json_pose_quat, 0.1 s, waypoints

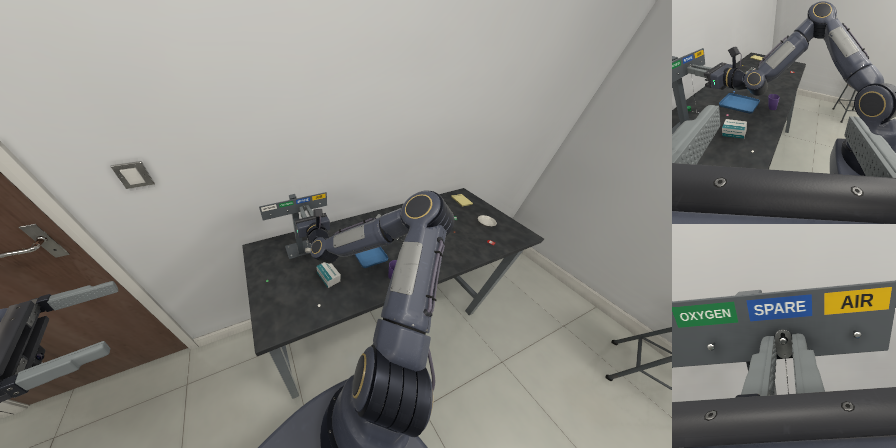R 626 -399 274, 95 -31 0, -31 -95 -1, 14. L 393 109 452, -12 -98 -15, -99 11 5, 110. Base. Camera 37 -55 780, 58 -49 -65, -64 -77 0
{"right": {"position": [0.626, -0.399, 0.274], "rotation": [0.109, 0.699, -0.113, 0.697], "gripper": 0.014}, "left": {"position": [0.393, 0.109, 0.452], "rotation": [0.498, 0.517, -0.555, 0.419], "gripper": 0.110}, "base": [0.000, 0.000, 0.000]}

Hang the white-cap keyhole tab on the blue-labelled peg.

{"right": {"position": [0.627, -0.399, 0.272], "rotation": [0.111, 0.700, -0.111, 0.697], "gripper": 0.000}, "left": {"position": [0.392, 0.110, 0.453], "rotation": [0.498, 0.517, -0.555, 0.420]}}
